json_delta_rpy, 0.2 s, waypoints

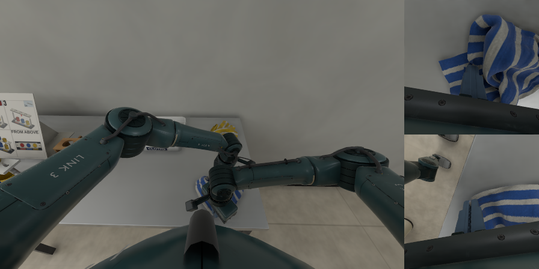R 309 -48 33, 0 0 -100, 82 58 0, 2. L 446 -90 14, 0 0 -100, -87 50 0, 0. Base. Head 0 43. Camera 112 0 579, 73 0 -68, 0 -100 0

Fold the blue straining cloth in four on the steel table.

{"right": {"position": {"x": 0.1, "y": 0.0, "z": -0.1}, "rotation": {"roll": 0.0, "pitch": 0.1, "yaw": 0.0}, "grip": 0.04}, "left": {"position": {"x": 0.0, "y": 0.0, "z": 4.0}, "rotation": {"roll": 0.1, "pitch": 0.1, "yaw": 0.0}, "grip": 0.14}, "base": {"forward": 0.0, "left": 0.1, "turn_left": 0.0}}
